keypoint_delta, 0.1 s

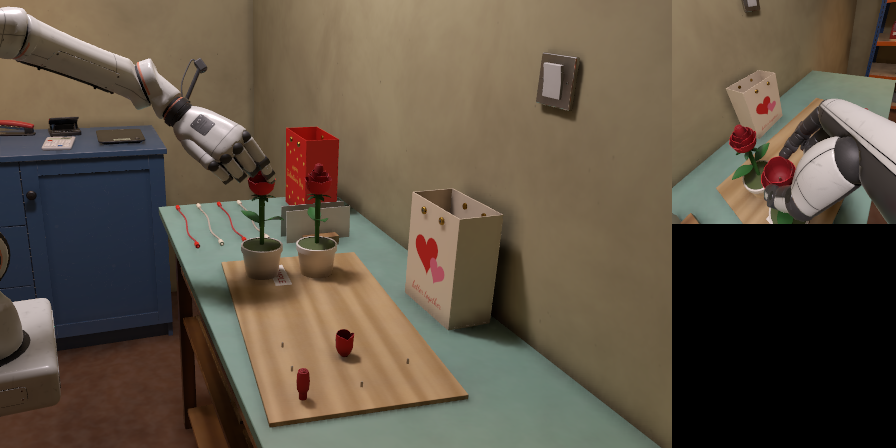R -149 367 1342, 51 75 42, 64 0 -77, 26, tips 22 34 177, 22 98 178, 9 64 89, -14 61 79, -31 59 73. Camera 611, 1 33 94, 100 -4 0

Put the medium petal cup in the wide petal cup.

R500500500497500504503500497t500496500i500505500m500498506r500498505l500499502
